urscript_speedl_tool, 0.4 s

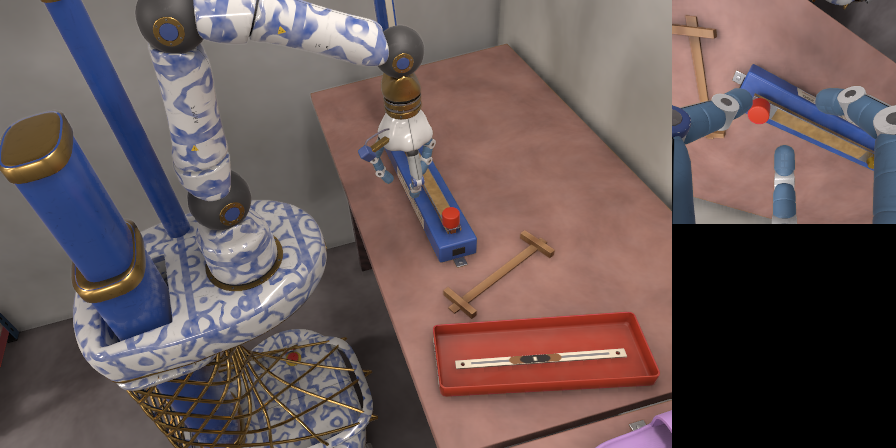R 33 669 760, 0 100 0, -22 0 98, 54, tips 0 -35 147, 31 18 146, -30 18 146. Camera 1662, -10 71 70, 99 15 0

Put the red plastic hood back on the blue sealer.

halt
